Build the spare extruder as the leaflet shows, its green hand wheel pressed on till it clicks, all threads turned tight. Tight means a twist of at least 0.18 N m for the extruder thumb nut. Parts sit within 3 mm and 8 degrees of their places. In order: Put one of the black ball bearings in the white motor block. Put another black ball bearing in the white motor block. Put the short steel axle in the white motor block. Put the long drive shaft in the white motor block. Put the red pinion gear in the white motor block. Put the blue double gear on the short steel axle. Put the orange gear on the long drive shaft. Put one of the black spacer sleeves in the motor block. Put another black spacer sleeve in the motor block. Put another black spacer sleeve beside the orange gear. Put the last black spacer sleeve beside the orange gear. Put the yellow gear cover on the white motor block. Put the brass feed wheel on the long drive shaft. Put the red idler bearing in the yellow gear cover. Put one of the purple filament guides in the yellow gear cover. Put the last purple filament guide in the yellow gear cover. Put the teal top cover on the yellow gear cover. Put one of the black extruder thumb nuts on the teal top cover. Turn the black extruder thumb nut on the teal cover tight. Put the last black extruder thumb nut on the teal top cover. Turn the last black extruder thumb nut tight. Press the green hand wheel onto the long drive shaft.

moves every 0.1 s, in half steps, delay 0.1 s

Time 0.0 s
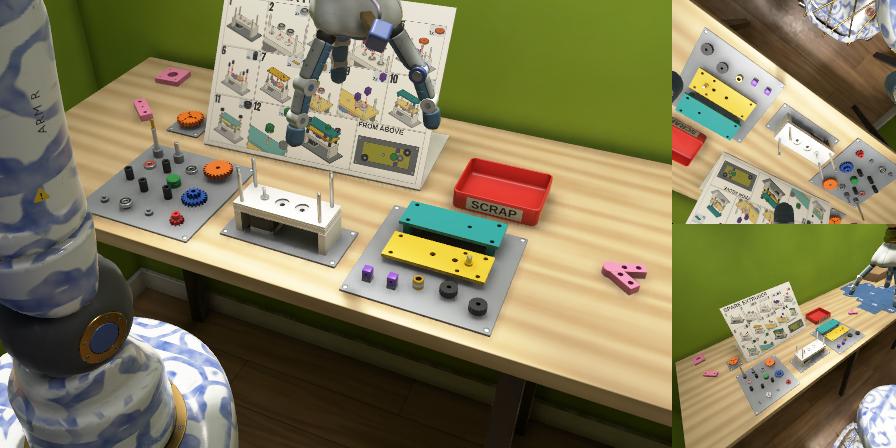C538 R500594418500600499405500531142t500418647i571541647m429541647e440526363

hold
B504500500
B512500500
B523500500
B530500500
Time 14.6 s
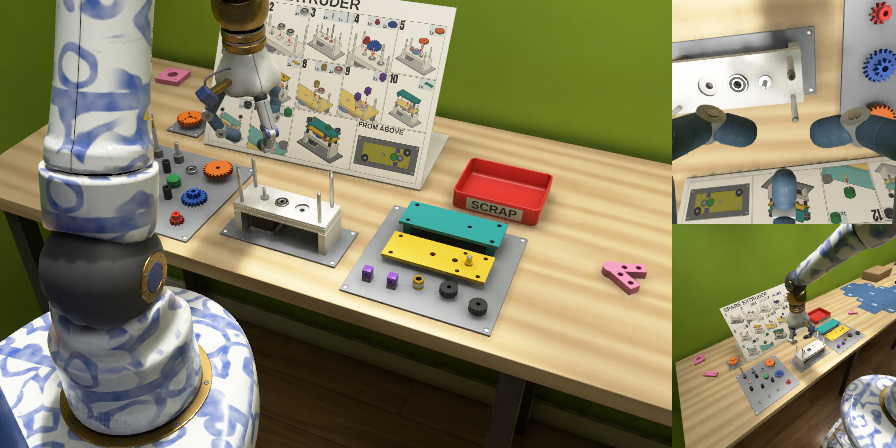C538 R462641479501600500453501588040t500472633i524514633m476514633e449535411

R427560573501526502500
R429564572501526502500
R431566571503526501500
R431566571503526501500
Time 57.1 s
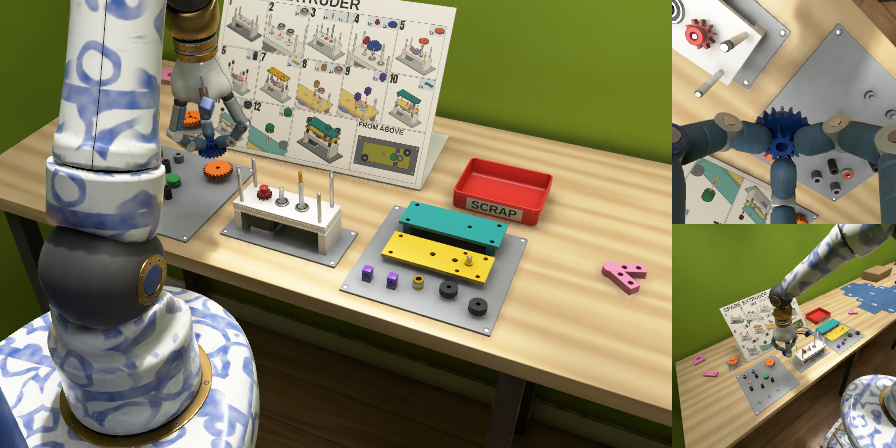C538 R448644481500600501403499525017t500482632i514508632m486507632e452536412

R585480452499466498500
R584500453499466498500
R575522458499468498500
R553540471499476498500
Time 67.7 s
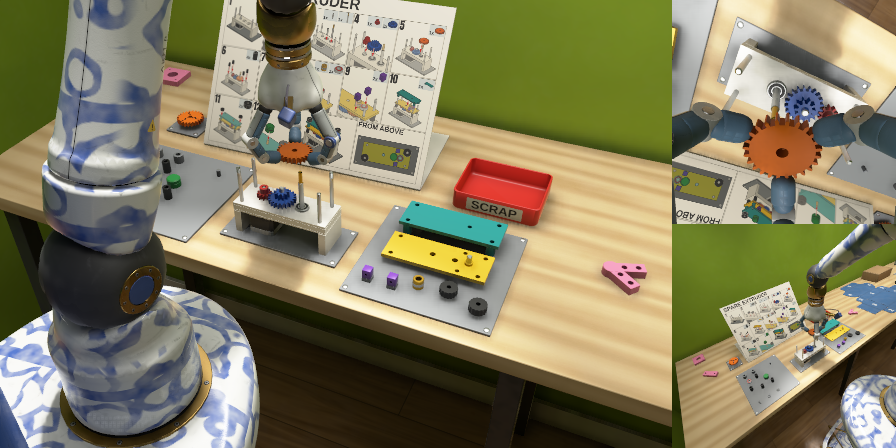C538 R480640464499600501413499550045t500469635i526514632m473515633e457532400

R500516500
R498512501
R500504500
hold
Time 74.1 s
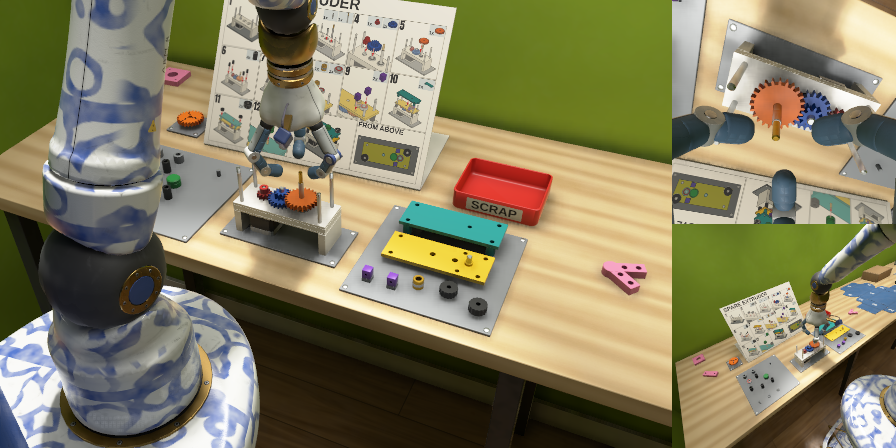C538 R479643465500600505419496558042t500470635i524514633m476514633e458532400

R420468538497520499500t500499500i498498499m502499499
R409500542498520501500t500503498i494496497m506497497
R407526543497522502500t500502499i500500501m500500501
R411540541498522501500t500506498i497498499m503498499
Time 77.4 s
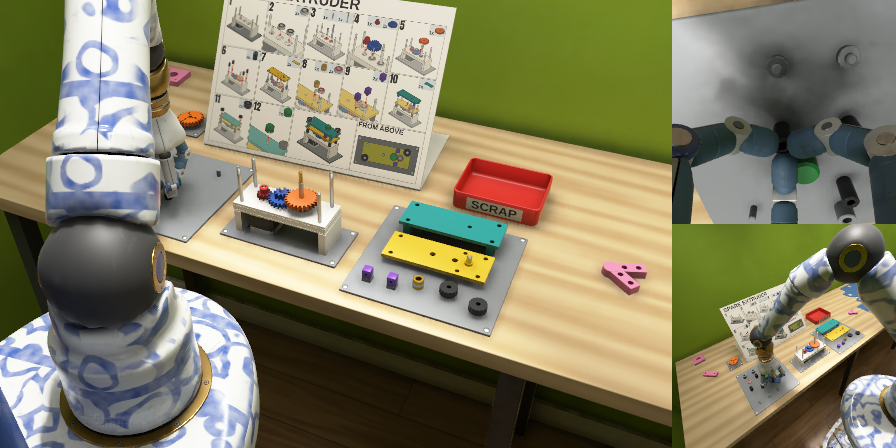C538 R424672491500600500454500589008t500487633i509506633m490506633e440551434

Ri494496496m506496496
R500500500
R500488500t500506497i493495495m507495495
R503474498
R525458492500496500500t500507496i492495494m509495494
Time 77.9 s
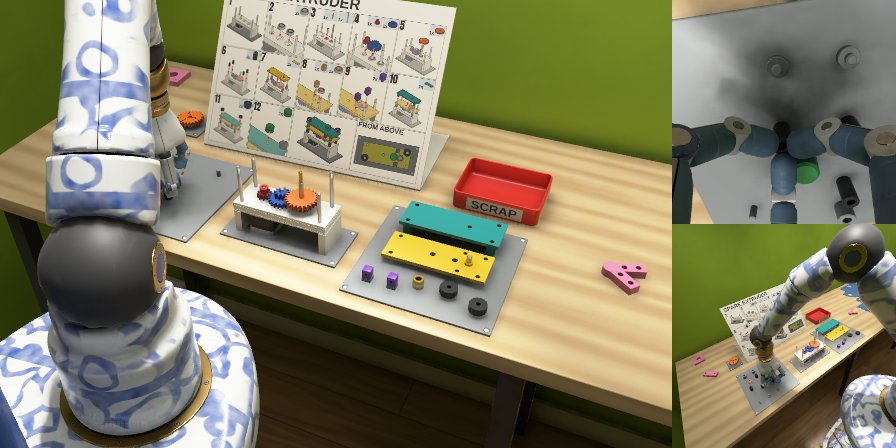C538 R424671491500600500454500589008t500487632i510506632m490506632e440551434

R549446485499492498500t500507495i491495493m510495493
R570438477499488498500t500508494i490494492m510494492
R580432474500486500500
R584430474500484500500
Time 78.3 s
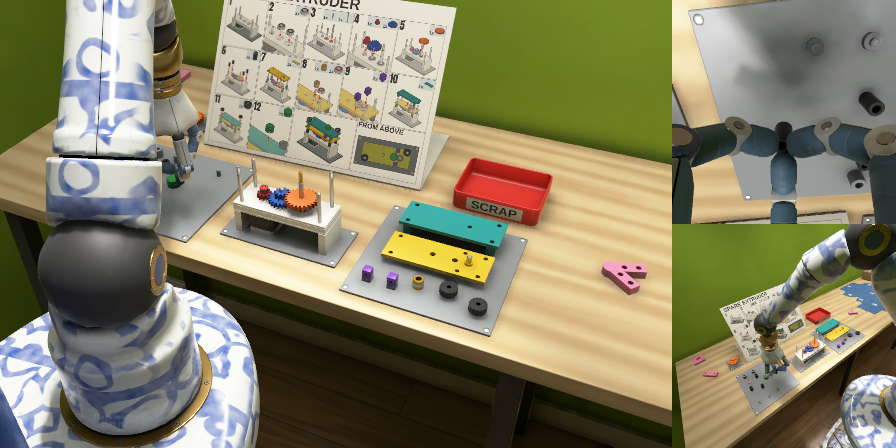C538 R432661488501600500449500586008t500487633i510505632m490506632e444545427

R584430474500484500500
R586432473499484498500
R584438474497486499500
R575456477497488499500
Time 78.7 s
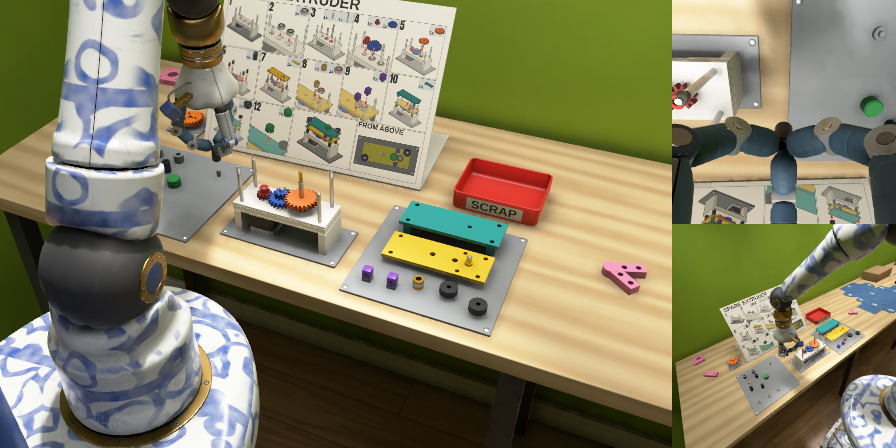C538 R450646482500600501440499580008t500487633i510505632m490506632e451537414

R559476482499492498500
R533498490499496498500
R511512496
R500514500
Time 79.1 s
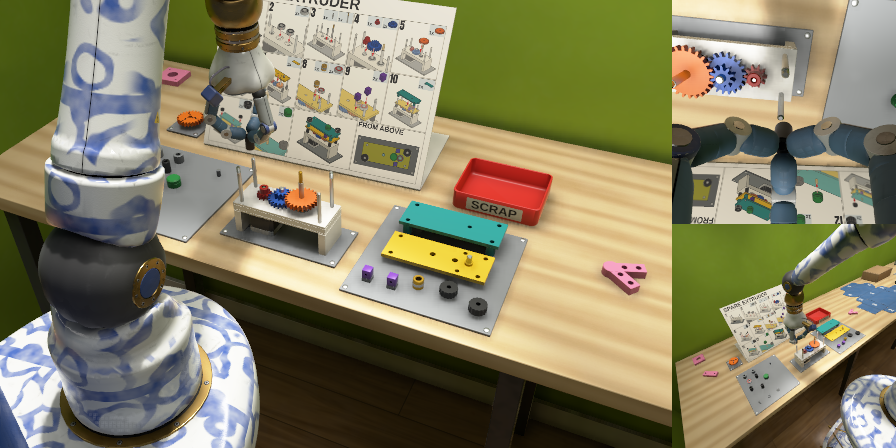C538 R462640479500600501435500576008t500487633i510505632m490506632e454535409

R500510500
hold
hold
hold
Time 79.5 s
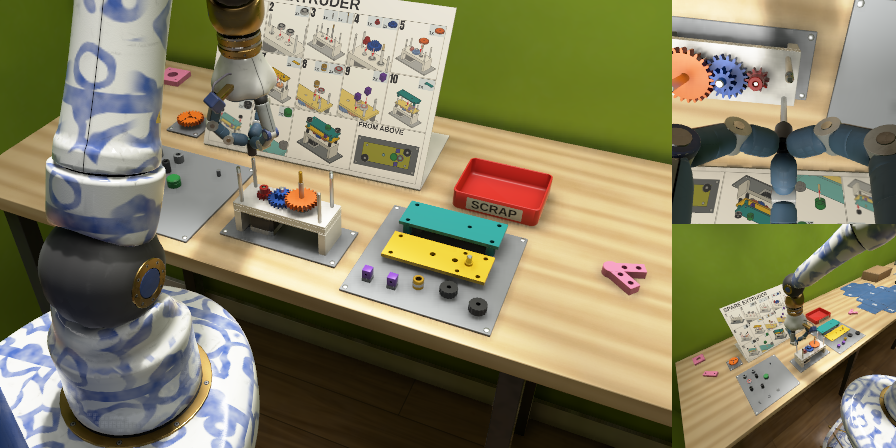C538 R462643478500600500435500576008t500487633i510505632m490506632e455535410

hold
R498504501
R499508503
R501512502
R502512499
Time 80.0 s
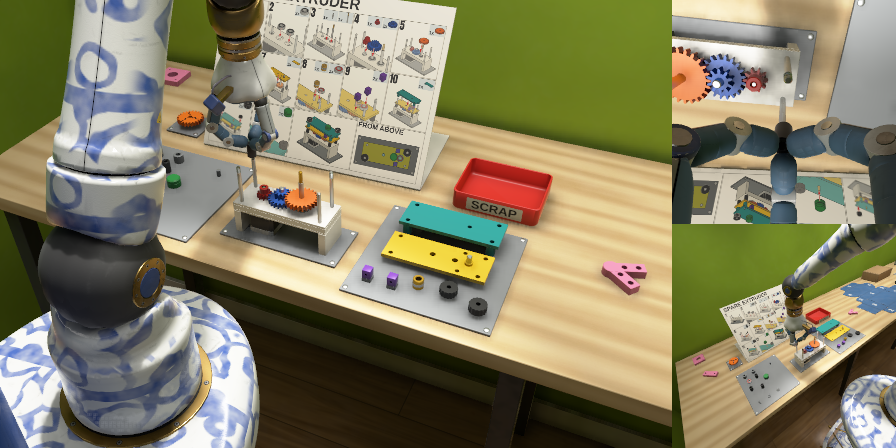C538 R462644479500600500435500576008t500487633i510505632m490506632e455536411

R499510498
R500510500
hold
hold
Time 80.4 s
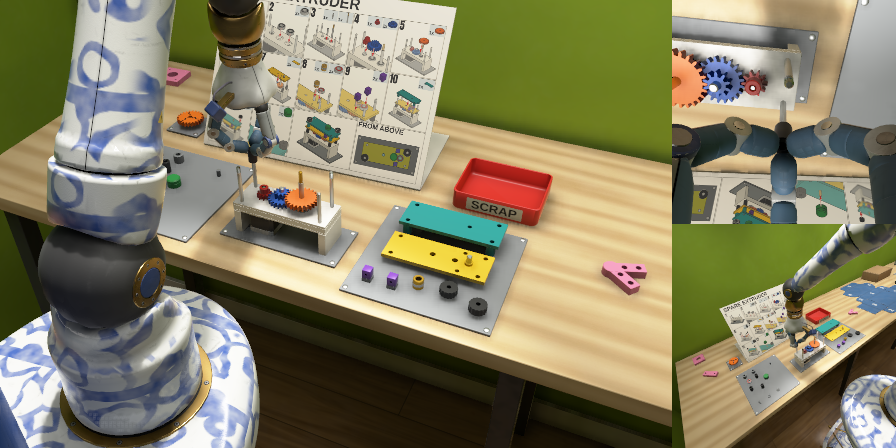C538 R462646479500600500435500576008t500487633i510505632m490506632e455536412

hold
R500512500
R500526500
R500538500
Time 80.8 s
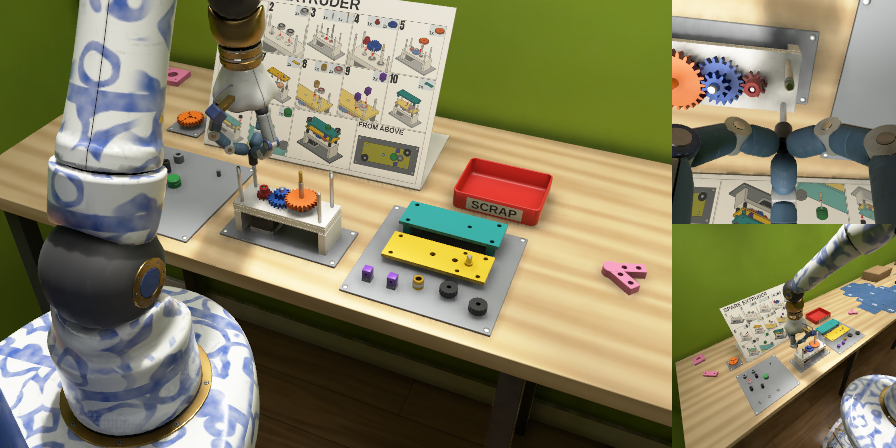C538 R462648479500600500435500576008t500487633i510505632m490506632e455537412

R500540500
R500536500
R500530500
R500520500
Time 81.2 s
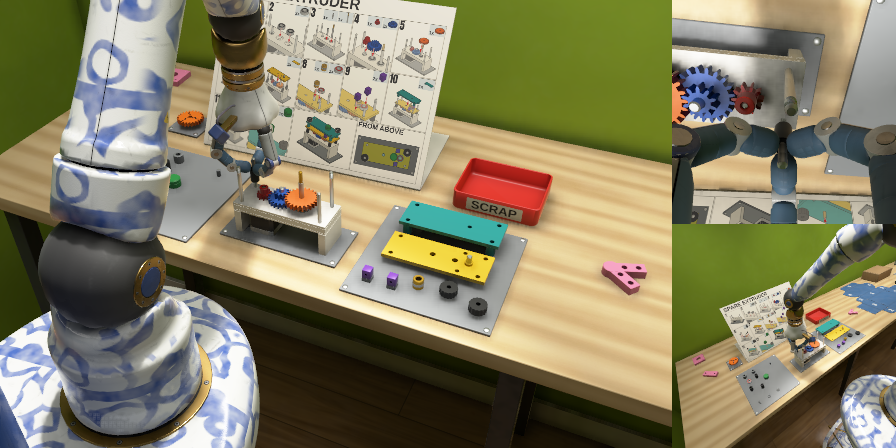C538 R462656479500600500435500576008t500487633i510506632m490506632e457539416

R500512500
hold
hold
R500504500t500506496i492496495m508496495
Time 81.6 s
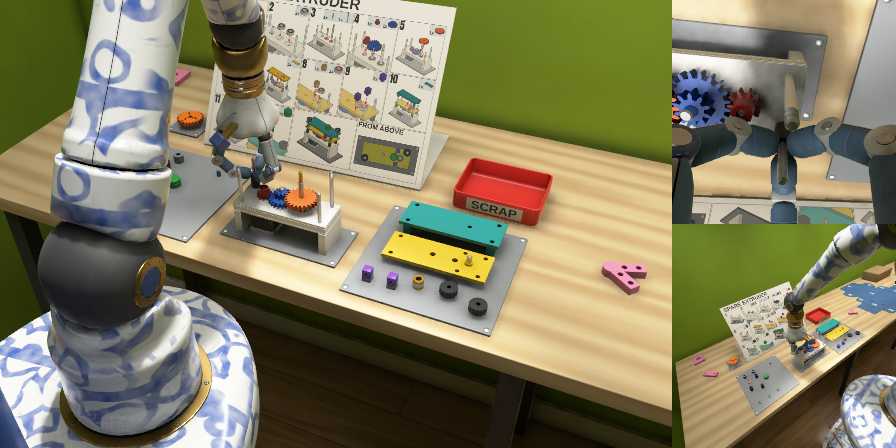C538 R462658479500600500435500576008t500487632i510506632m490506632e457540418

Rt500502498i497498498m503498498
R500504500t500499500i501500500m499500500
R500502500t500498500i502500500m499500500
R500490500t500498500i502501500m498501500
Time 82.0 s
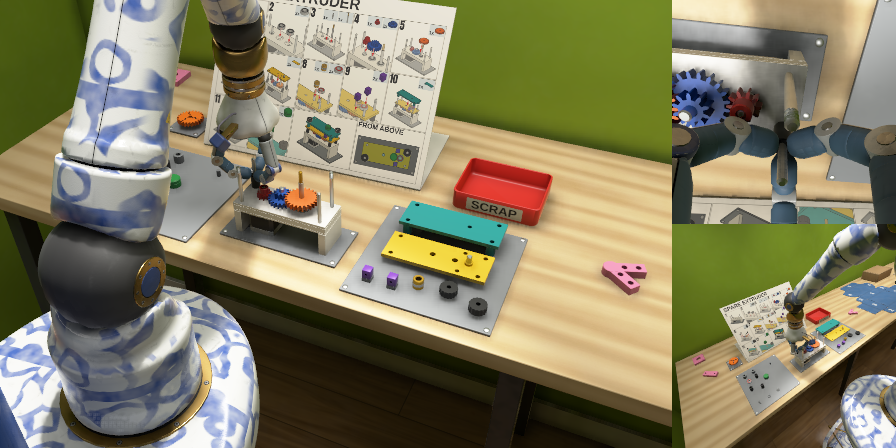C538 R462658479501600500435500576008t500487632i510506632m490506632e457540418

R500478500t500497500i503502500m497502500
R500480500t500496500i505503500m496503500
Rm496502500
R500498500
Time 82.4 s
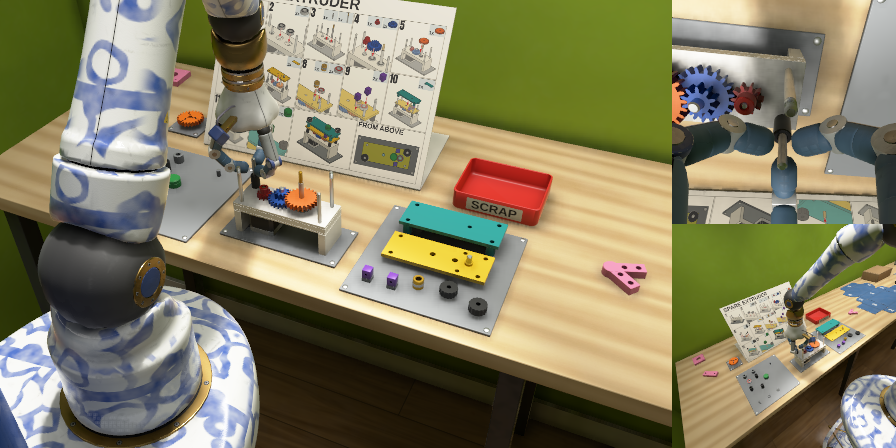C538 R462655479500600500435500576016t500483632i514508632m486508632e457539416

hold
hold
hold
R500480500t500495500i505503500m495503500
R499460498
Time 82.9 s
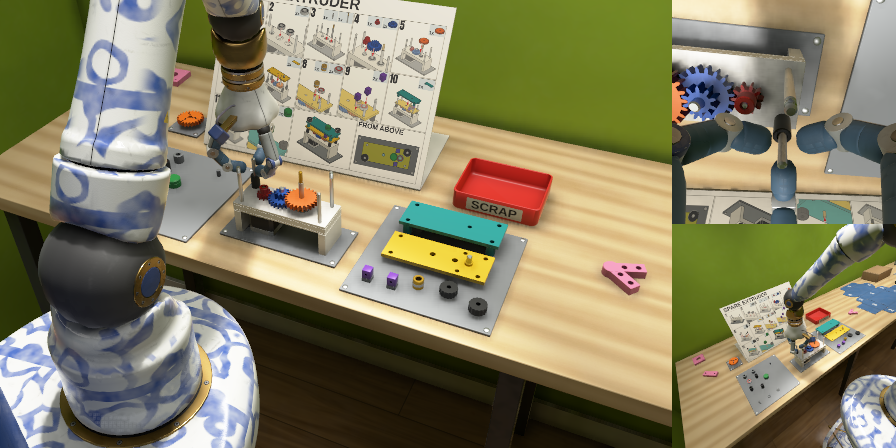C538 R462655479500600500435500576020t500482632i516509633m484509633e457539416

R491438501
R481430507
R454444516
R426468525
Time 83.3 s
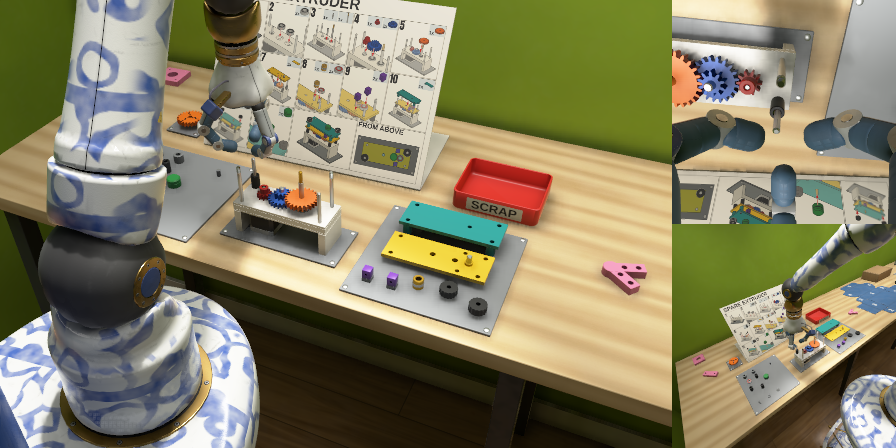C538 R460644479501600500435500576030t500477632i520512633m480511633e454536411

R411502530
R412530531
R414546532
R415552529
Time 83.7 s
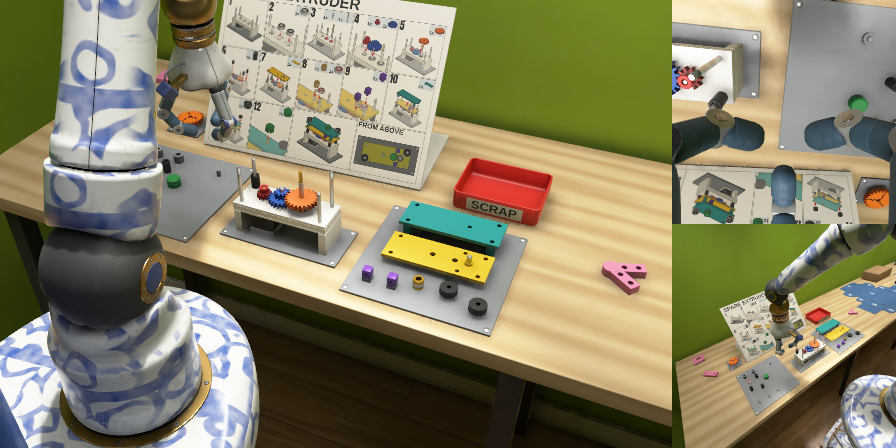C538 R444642485501600500435501576031t500477632i521512633m479512633e449537415

R417554528501498502500
R419556527
R421554528
R423550527501500502500
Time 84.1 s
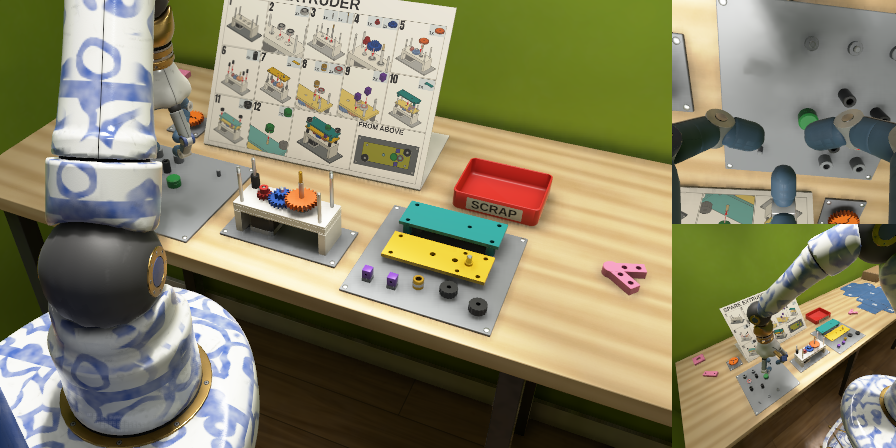C538 R427654491501600500434501575031t500477632i521512633m479512633e444544426

R436542521
R454536516
R475530508
R492524502
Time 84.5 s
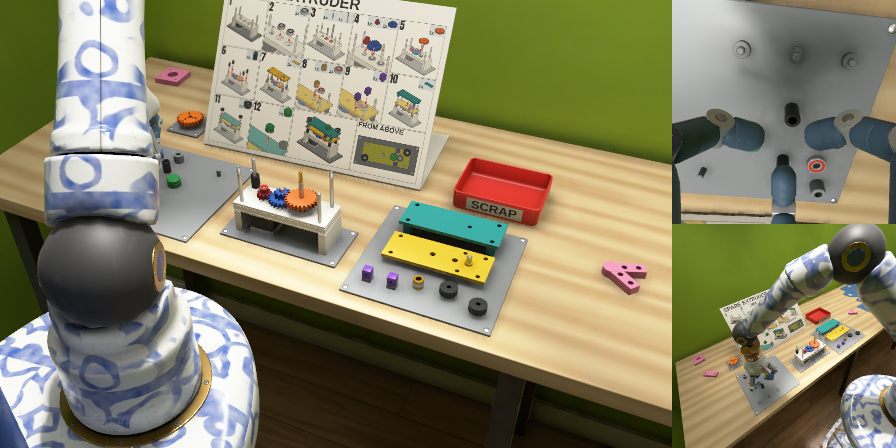C538 R413663495501600500434501575031t500477632i521512633m479512633e437551435

R500514500
hold
hold
hold
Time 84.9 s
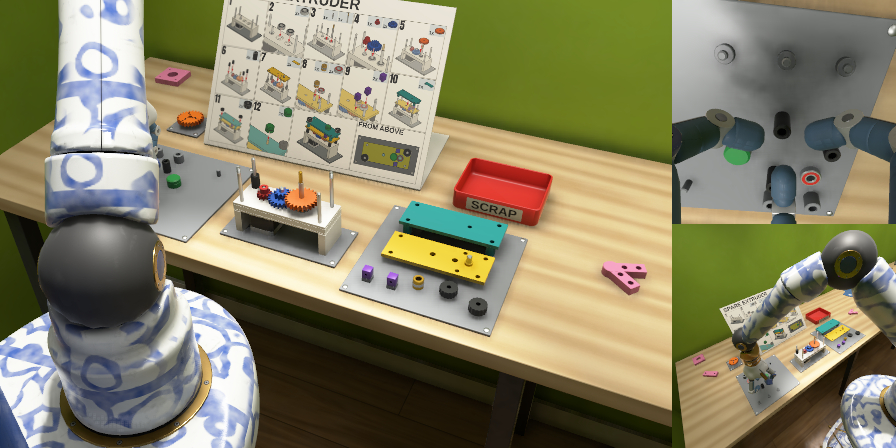C538 R412667496500600500434500575031t500477632i521512633m479512633e436553436

hold
R500508500t500503500i498499500m502499500
R501516502t500505500i496498500m504498500
R501520502t500505500m504498500
R503520501t500504500i496497500m504498500
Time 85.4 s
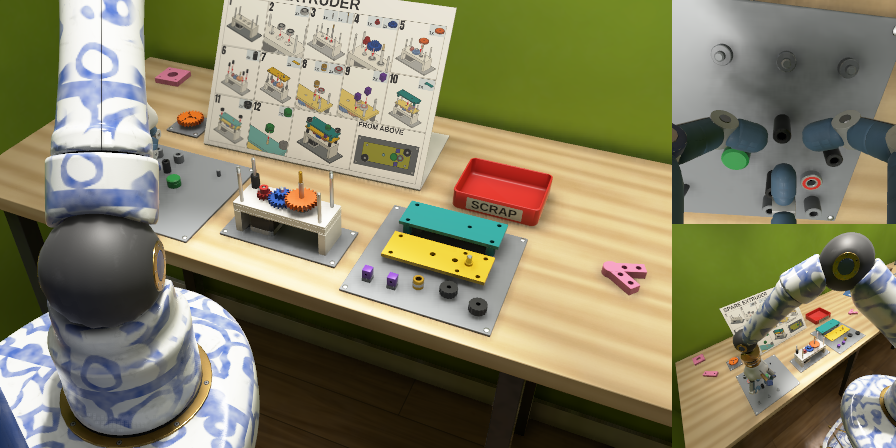C538 R412669496500600500434500575026t500480632i518511633m482511633e436554437

R502518499t500503500i496497500m504498500
R500512500t500503500i496497500m504498500
Rt500503500i496498500m504497500
R500500500t500504500i495498500m504497500
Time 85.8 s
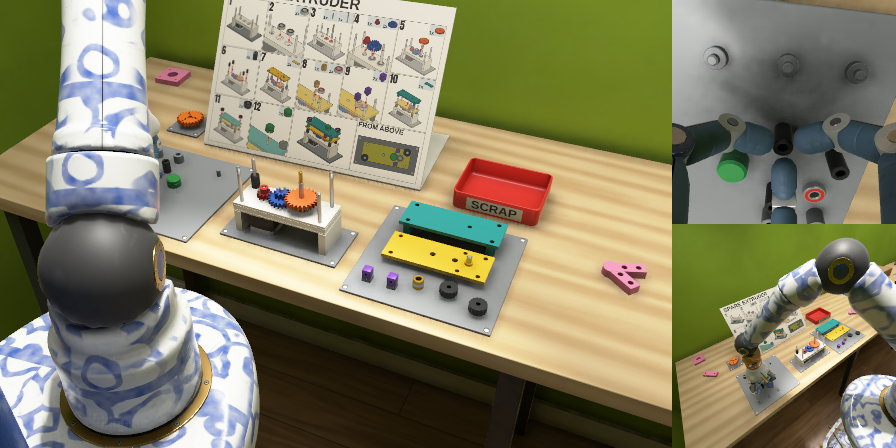C538 R412672496500600500434500575016t500484632i514508633m486508633e436556438

Rt500504500i495498500m504497500
Rt500504500i495498500m505498500
Rt500499500i498499500m501500500
Rt500502498i496497497m504498497
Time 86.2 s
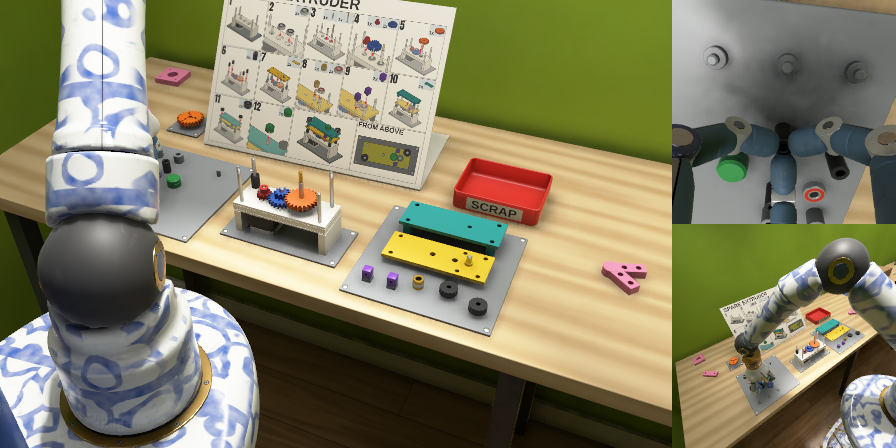C538 R412672496500600500434500575009t500488633i510506634m489506634e436556438

Ri495497496m505497496
Rt500504498
Rm505497497
Rt500505497i495497496m506497496
R500500500i494497496m507496496
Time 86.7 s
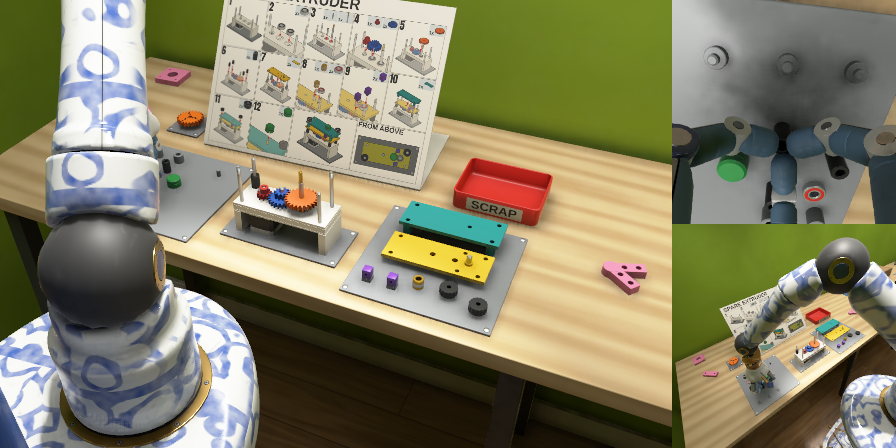C538 R412672496500600500434500575008t500487632i510506633m490506633e436556438

R500488500t500506496i493496495m507495495
R503474498
R524460486500496500500t500507496i492495495m508494494
R548454472500494500500t500508495i491495494m509494493
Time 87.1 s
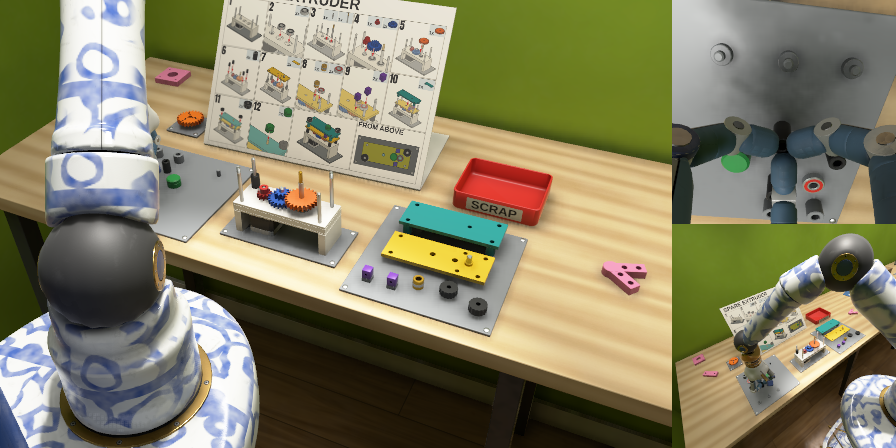C538 R413668496500600500434500575008t500487632i509506632m490506633e436554437

R569446459500490500500
R578440452500486500500t500509494i490494492m511493492
R582438449500486500500
R582438449497486499500
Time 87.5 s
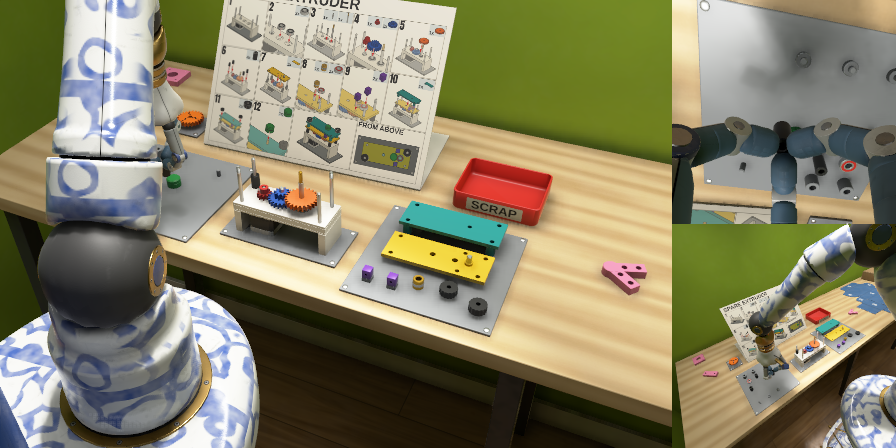C538 R427657487500600501428499570008t500487633i509506633m490506633e444545427

R583438451497486499500
R583438451497484499500
R582442450499484498500
R580448451499486498500
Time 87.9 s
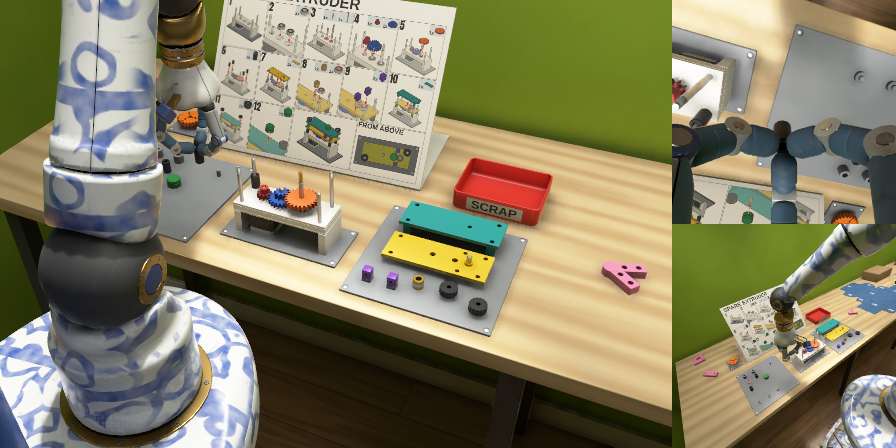C538 R444644477500600501421499562008t500487633i509506633m490506633e450535412

R571464458499490498500
R557480466497494499500
R533500481497496499500
R512512493
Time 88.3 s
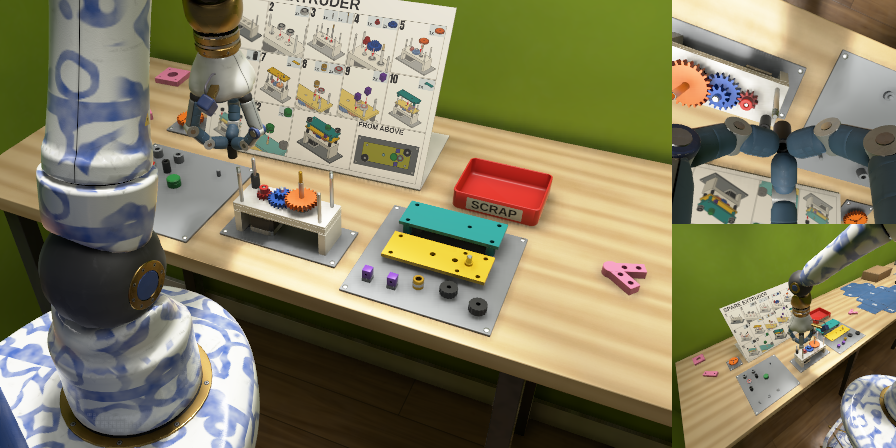C538 R457638469500600500417500556008t500487633i509506633m490506633e451531400

R503516501
R501512502
hold
hold
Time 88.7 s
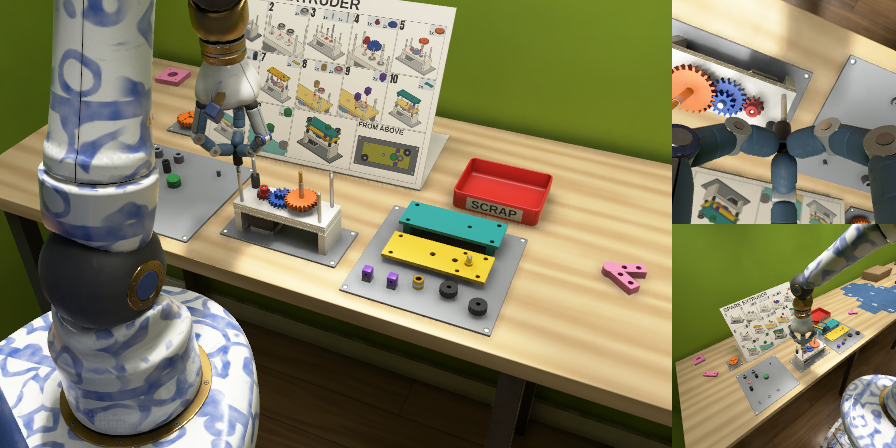C538 R458640469500600500417500556008t500487633i509506633m490506633e452531401

hold
R498500501
R498504501503500501500
R498506501
R500508500
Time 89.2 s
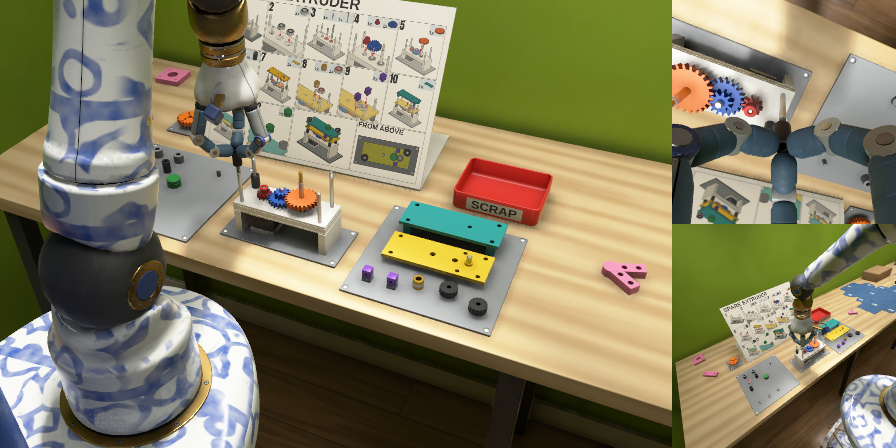C538 R458641469500600501417499556008t500487633i509506633m490506633e452532401

R500510500t500509493i491494493m510492491
R500510500
R500508500
Rt500508494i493495494m508493493
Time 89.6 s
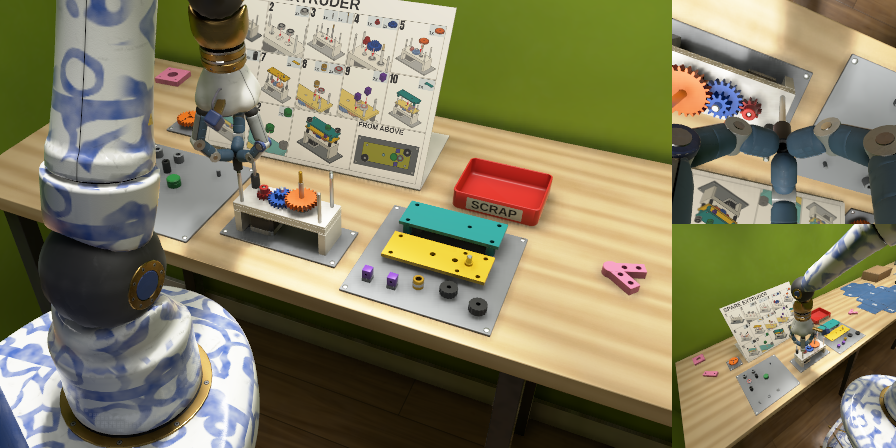C538 R458643469500600501417499556008t500487633i509506633m490506633e452532402

Rt500507495i494495496m507494494
hold
hold
R500516500
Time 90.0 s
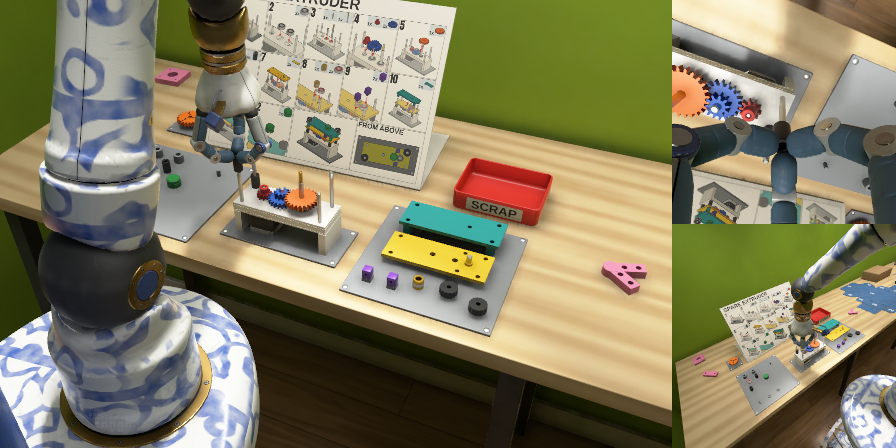C538 R458643469500600501417499556008t500488633i510506633m490506633e452532403

R500532500
R500544500
R498548501
R498546501
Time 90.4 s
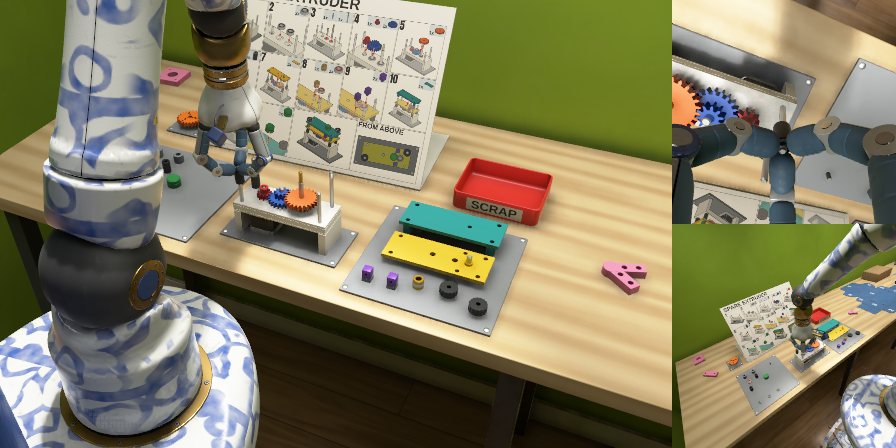C538 R458650469500600501417499556008t500488632i510505634m489505633e454533406

R498536501t500507495i492495494m509495494
R498524501t500508494i491495493m510494493
R500514500t500509494i490494492m511494492
R500506500
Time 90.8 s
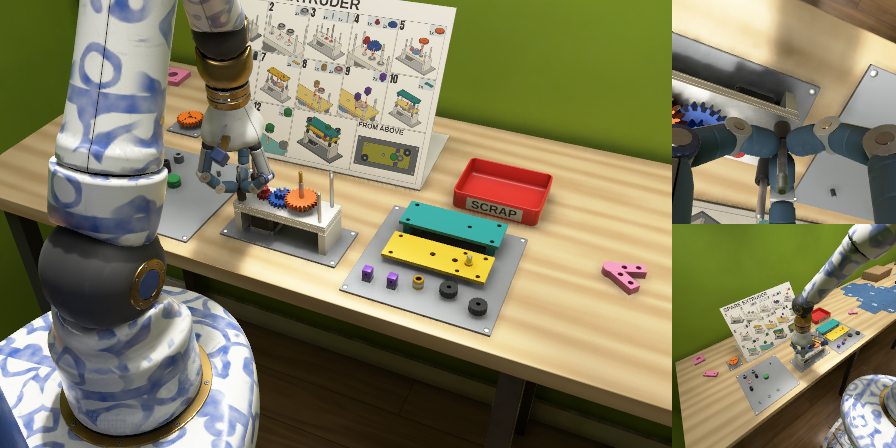C538 R458657469500600501417499556008t500488632i510505634m489505633e456536411

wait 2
R498502501t500505497i494497496m506497496
R498504501t500500499i499500500m501500500
Rt500499500i501501500m499501500
R500502500t500498500i502501500m498501500
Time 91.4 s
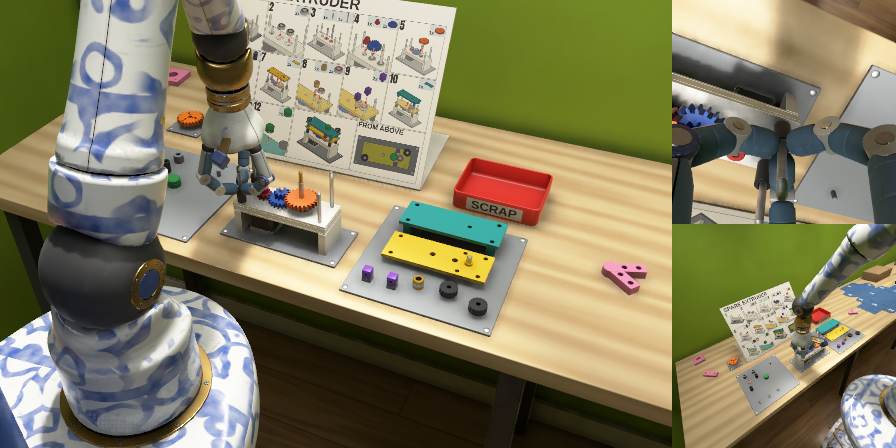C538 R458658469500600501417499556008t500487632i510505633m489505633e456536411

R500488500t500498500i503502500m497502500
R499472498t500497500i503502500m497502500
R499456498t500492500i508505500m493505500
R500448500t500492500i508505500m492505500
